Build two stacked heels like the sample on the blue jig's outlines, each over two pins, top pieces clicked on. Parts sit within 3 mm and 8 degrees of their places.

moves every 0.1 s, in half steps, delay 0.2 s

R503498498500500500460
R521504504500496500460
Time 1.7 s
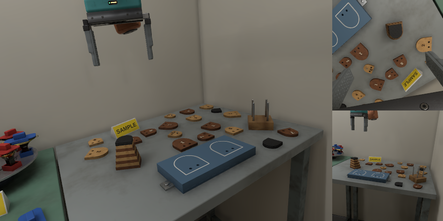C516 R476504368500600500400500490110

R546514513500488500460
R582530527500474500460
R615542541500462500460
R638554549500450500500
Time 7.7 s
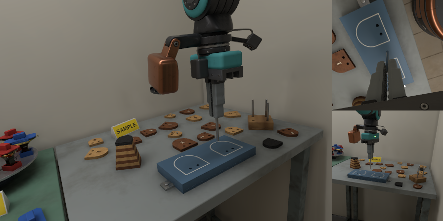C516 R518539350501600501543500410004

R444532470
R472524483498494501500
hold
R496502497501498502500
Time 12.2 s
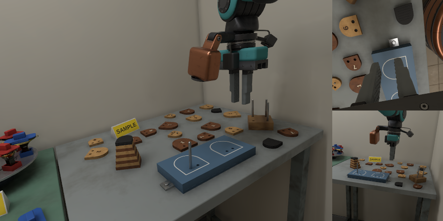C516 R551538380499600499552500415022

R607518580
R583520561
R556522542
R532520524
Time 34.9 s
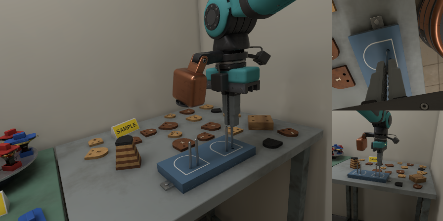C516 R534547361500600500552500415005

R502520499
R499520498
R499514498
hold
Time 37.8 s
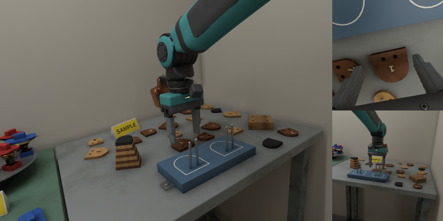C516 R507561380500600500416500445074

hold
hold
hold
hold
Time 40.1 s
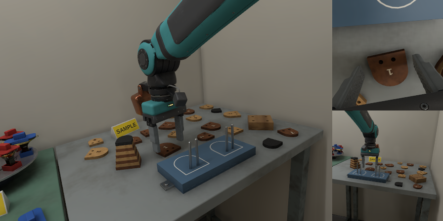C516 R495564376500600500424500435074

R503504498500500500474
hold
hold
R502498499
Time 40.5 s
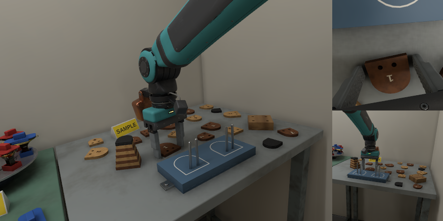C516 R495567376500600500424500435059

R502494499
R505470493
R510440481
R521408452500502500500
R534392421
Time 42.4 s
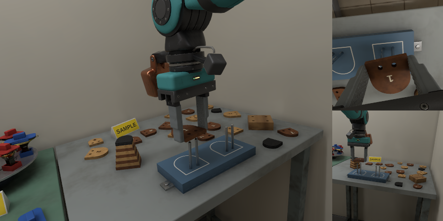C516 R508543346500600501422500437059

R499514498
R499514498500502500500
R500518500498506501500
R502528499498512501500
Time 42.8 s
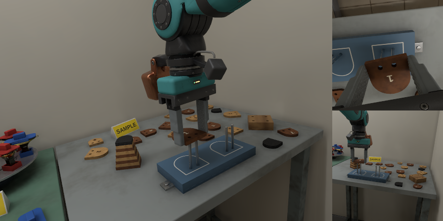C516 R508545346500600501422500437059

R500538500500516500500
R500544500500518500500
R500546500500516500500
R500546500
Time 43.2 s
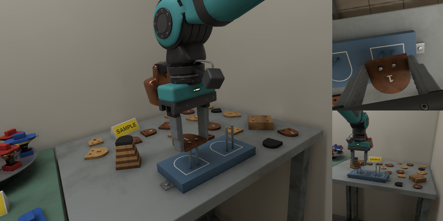C516 R508550346500600500418500443059

R501546497
R501538497
R501526497
R502514499
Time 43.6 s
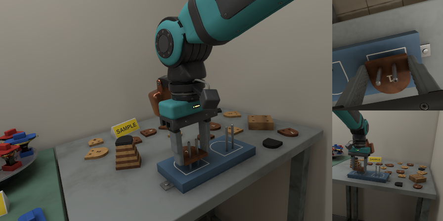C516 R508558346500600500415500447059

hold
R502500499
hold
hold
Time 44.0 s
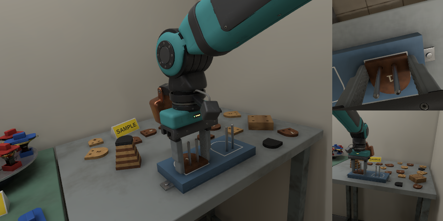C516 R508561346500600500415500447059

R502498499500502500511
hold
hold
hold
R501482502
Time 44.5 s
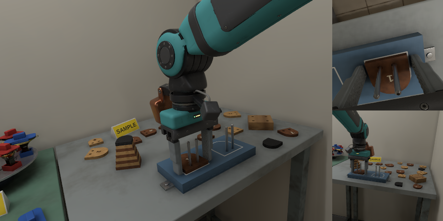C516 R508561346500600500415500448070

R499454507500506500500
R494434531503522501500
R489430566503548501500
R482446595500572500500
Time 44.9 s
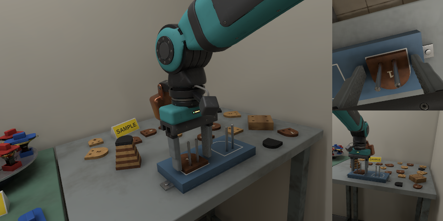C516 R508556348500600500413500451070

R480472612500590500500
R479492613500600500500
R481506609500606500500
R481510605500608500500
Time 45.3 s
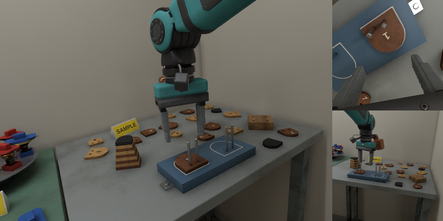C516 R504550366500600500400500500070

R482512602500608500500
R482512599502608499500
R483510597502608499500
R483510597500608500500
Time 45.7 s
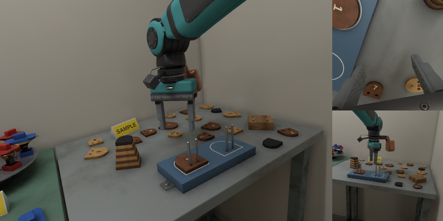C516 R501552381500600500414500550070

R483510597500608500500
R482512599500608500500
R481512600500608500500
R483512604500606500500
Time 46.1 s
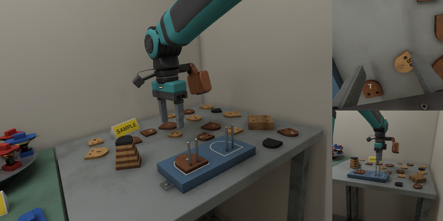C516 R498554398500600500464500593070

R483514608501604502500
R482516607502596499500
R482518599502584499500
R484518582500564500500
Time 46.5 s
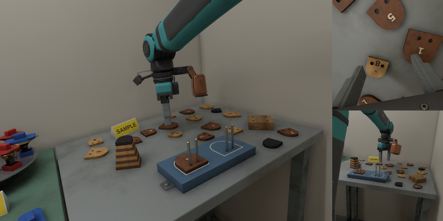C516 R495557413500600500514500599070

R490522560501542502500
R496518537501524502500
hold
hold
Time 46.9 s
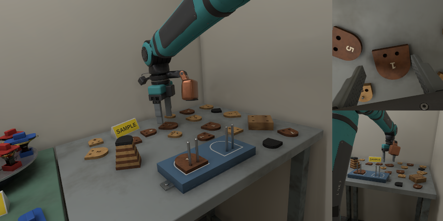C516 R493561425500600500543500590070

hold
hold
R501516497
R501530497
R501534497
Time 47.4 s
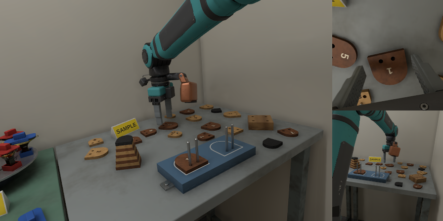C516 R492561426500600500544500590070

R502524499
R502512499
R502504499500500500478
hold
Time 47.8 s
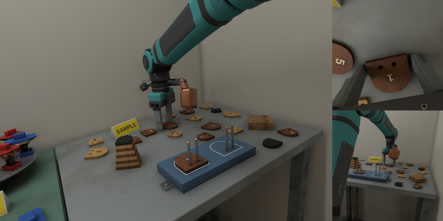C516 R492566426500600500544500590068

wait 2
R503494496
R505470493500496500500
R511440482500490500500
R525414459500468500500
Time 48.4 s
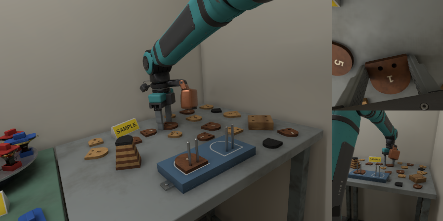C516 R492566426500600500544500590059

R541408434500444500500
R552424413500420500500
R557444406500406500500
R557464406500398500500
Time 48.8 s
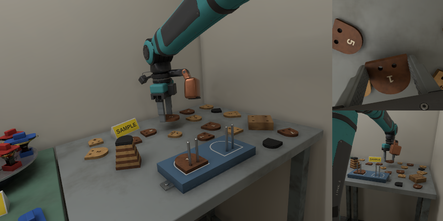C516 R496555419500600500526500597059

R555474410500396500500
R552480413500394500500
R551480414500392500500
R551482416500392500500
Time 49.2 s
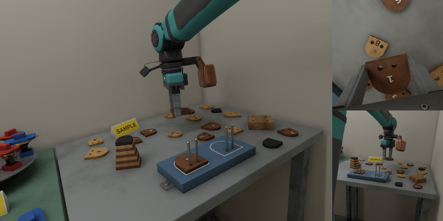C516 R505549405500600500471500596059

R550482417500392500500
R550482417500392500500
R550482417500392500500
R553480415500392500500
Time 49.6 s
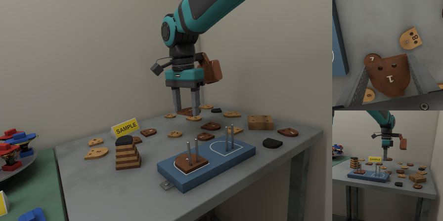C516 R513546392500600500422500562059

R554480412500392500500
R555480410500394500500
R554482408500398500500
R553486411500410500500
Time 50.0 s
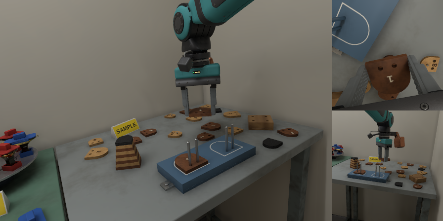C516 R522543376500600500400500500059

R549490420500424500500
R538498437500444500500
R526506456500464500500
R514510476
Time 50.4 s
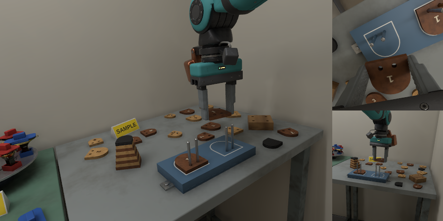C516 R529542365500600500409500459059

R506506490500492500500
R503502496
hold
hold
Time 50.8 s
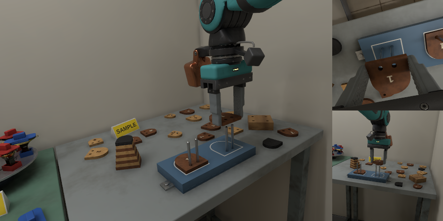C516 R532543361500600500414500449059

R501502497
R501508497
R503512496
R501514497
R501514497
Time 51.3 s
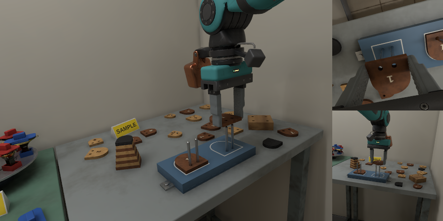C516 R532544361500600500414500449059

R501518497
R501526497
R501536497500498500500
R500544500
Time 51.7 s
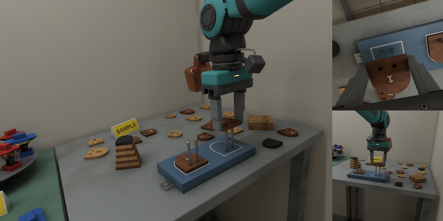C516 R532547360500600500414500449059

R500548500
R500548500
R501548497
R501538497
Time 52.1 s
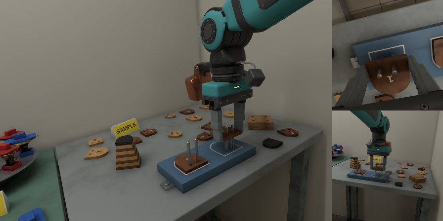C516 R532555361500600500415500448059

R501526497
hold
hold
R502500499
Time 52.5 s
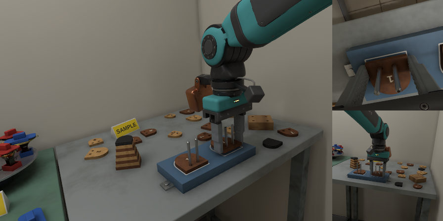C516 R532561360500600500415500448059

hold
hold
hold
hold
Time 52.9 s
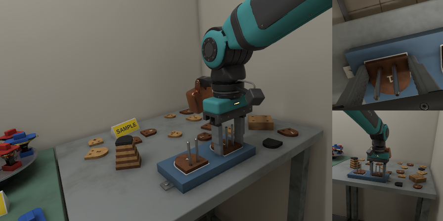C516 R532561360500600500415500448059

hold
hold
hold
R501498497500500500512
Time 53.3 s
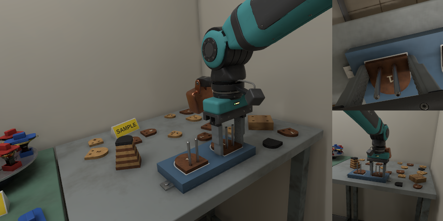C516 R532561360500600500415500448059

hold
hold
hold
R498482501
